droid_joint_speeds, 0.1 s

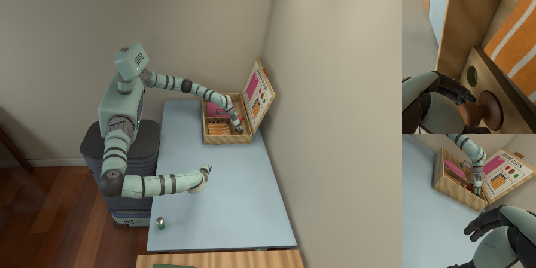R joints 29 102 -29 105 162 -56 -51, 451 -352 153, 3 22 -97, 50 84 21, 48, tips 13 9 105, 18 70 105, 3 69 105. L joints 71 34 -50 68 72 -57 -27, 700 103 50, 51 25 -82, -29 95 10, 36, tips 13 -15 104, 18 -64 105, 3 -64 105. Torso joints 188. Base. Camera 409 -979 1042, 3 72 -70, 100 -2 2

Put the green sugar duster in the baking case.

[0.00, 0.00, 0.00, 0.00, 0.00, 0.00, 0.00, 0.40, 0.000, 0.000, 0.000, 0.000, 0.000, 0.000, 0.000, 0.000, 0.000, 0.03, 0.03, 0.01, 0.05, 0.04, -0.07, 0.05, 0.54, 0.000, 0.000, 0.000, 0.000, 0.000, 0.000, 0.000, 0.000, 0.000, 0.000, 0.000, 0.000, 0.00]
